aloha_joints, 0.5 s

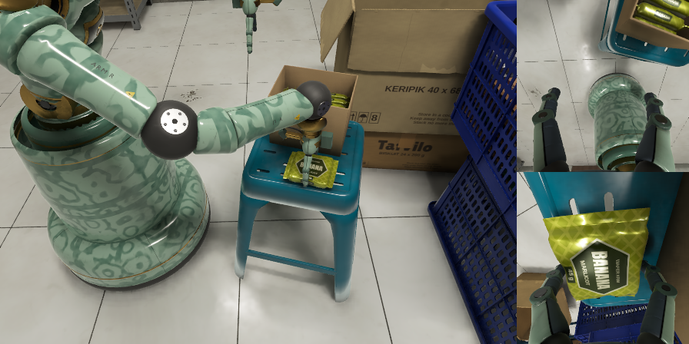R joints 74 18 -64 62 51 -82 -38, 547 -93 432, 5 -1 -100, 24 97 0, 74, tips 0 -44 97, 0 41 97. L joints 93 52 -75 123 -98 97 -21, 405 141 599, 0 0 -100, 0 -100 0, 83, tips 0 50 96, 0 -49 97. Torso joints 36. Camera 511 -585 973, -10 65 -75, 99 10 -5
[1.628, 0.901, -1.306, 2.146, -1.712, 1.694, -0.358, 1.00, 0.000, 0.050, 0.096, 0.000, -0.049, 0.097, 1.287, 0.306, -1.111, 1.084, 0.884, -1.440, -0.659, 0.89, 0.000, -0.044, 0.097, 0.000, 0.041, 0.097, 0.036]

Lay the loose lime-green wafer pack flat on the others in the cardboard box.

[1.628, 0.901, -1.306, 2.146, -1.713, 1.693, -0.358, 1.00, 0.000, 0.050, 0.096, 0.000, -0.049, 0.097, 1.400, 0.390, -1.048, 1.326, 0.973, -1.685, -0.571, 0.69, 0.000, -0.037, 0.098, 0.000, 0.031, 0.098, 0.036]
